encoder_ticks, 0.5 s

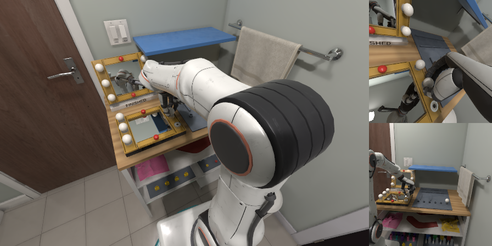R joints -9 0 112 -52 58 55, 604 -3 84, 0 1 -100, 74 -67 -1, 29, tips 22 39 176, 34 90 178, 8 89 177, -15 61 79, -31 60 72. Torso joints 335. Base. Head -20 45. Camera 18 129 584, 67 -24 -71, -34 -94 0
1948,2045,3317,1451,2706,2678,29,22,39,176,34,90,178,8,89,177,-15,61,79,-31,60,72,335,0,0,2048,1825,2559

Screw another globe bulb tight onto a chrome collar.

1889,2202,3128,1293,3135,2934,14,23,60,170,32,78,175,8,80,174,-15,61,79,-31,60,72,335,0,0,2048,1826,2559
